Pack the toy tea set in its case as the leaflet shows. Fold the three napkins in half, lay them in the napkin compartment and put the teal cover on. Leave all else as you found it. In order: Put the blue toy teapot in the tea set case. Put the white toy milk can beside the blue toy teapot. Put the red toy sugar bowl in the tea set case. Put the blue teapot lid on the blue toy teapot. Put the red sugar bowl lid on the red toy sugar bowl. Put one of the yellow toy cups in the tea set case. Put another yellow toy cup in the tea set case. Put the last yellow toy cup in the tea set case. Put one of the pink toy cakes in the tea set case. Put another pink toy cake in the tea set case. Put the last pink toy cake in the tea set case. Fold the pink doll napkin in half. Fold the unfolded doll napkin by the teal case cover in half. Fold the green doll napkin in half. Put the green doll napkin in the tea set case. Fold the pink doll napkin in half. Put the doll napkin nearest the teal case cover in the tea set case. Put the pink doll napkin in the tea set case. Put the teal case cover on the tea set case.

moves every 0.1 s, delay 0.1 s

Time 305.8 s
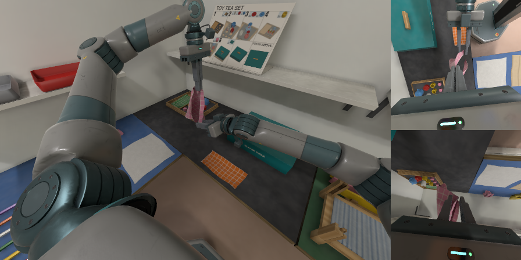C542 R506604378446550568422500438024e610571281 L505566392510599490431500428002e424527370 E538542

R500499498500500500490
hold
R500499498500500500493
hold
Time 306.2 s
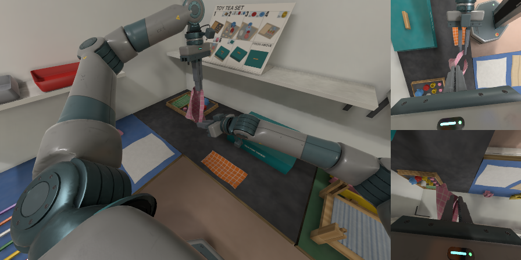C542 R506604378446550568422500438014e610571281 L505566392510599490431500428002e424527370 E538542

R500498498500500500504
hold
R500499499500500500495
R500499499
